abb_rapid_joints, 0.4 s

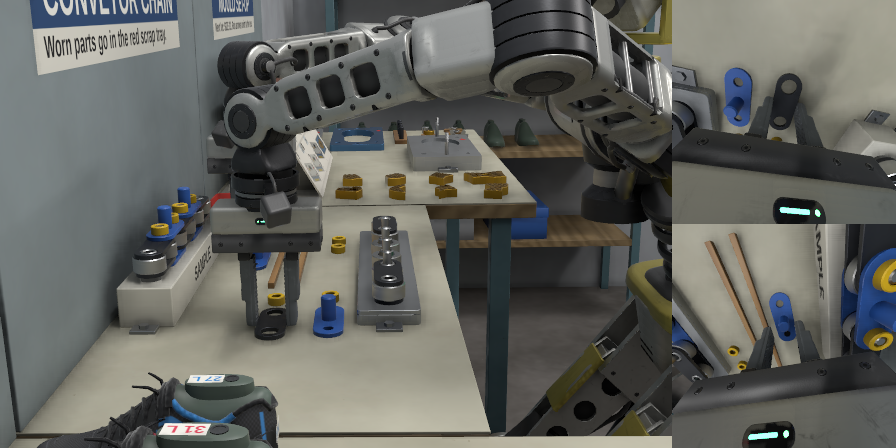R joints 106 -15 -112 38 -60 87 -42, 526 81 52, 1 1 -100, 100 2 1, 30. L joints -54 130 43 92 -67 73 -59, 472 319 16, 0 0 -100, 100 2 0, 31. Torso joints 290. Base. Camera 343 1154 326, 7 -97 -25, -100 -6 -3
T_ROB_R: MoveAbsJ [106.2,-15.0,-112.0,38.2,-59.8,86.5,-41.7], vmax, fine, tool0;
T_ROB_R: g_MoveTo 30.1;
T_ROB_L: MoveAbsJ [-53.9,130.1,43.3,92.4,-67.1,72.9,-59.0], vmax, fine, tool0;
T_ROB_L: g_MoveTo 30.7;
Set_torso [290.3];
Set_base [0.0,0.0,0.0];

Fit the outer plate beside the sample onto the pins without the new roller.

T_ROB_R: MoveAbsJ [106.2,-15.0,-112.0,38.3,-59.8,86.5,-41.7], vmax, fine, tool0;
T_ROB_L: MoveAbsJ [-48.7,131.3,44.3,97.0,-64.8,75.9,-54.2], vmax, fine, tool0;
T_ROB_L: g_MoveTo 0.0;
